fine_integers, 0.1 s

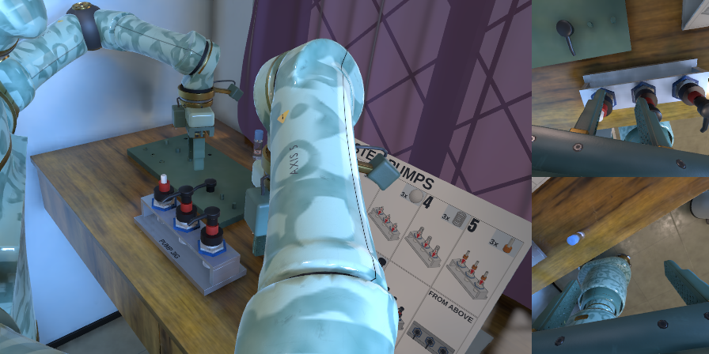R 441 -233 283, 0 0 -100, 0 -100 0, 110. L 475 244 180, 0 0 -100, -7 -100 0, 40. Base. Camera 259 -546 614, 37 78 -50, 92 -39 8
44121,-23336,28328,-31412,2,15,11000,47488,24361,18005,31357,-1096,-22,4010,0,0,0

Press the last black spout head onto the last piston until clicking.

44109,-23353,28324,-31415,2,19,11000,50286,29375,16172,31368,-1000,-16,4010,-5,-22,2
